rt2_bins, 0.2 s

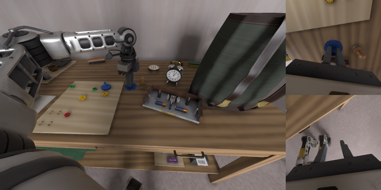R 329 -290 946, 0 0 -100, 16 -99 0, 44. L 469 290 880, -1 1 -100, 100 7 -1, 14. Base. Head 27 41. Camera 115 38 1172, 67 34 -66, 45 -89 0

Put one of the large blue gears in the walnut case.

0 128 128 128 128 128 128 153 143 92 132 127 128 127 234 128 128 128 128 128
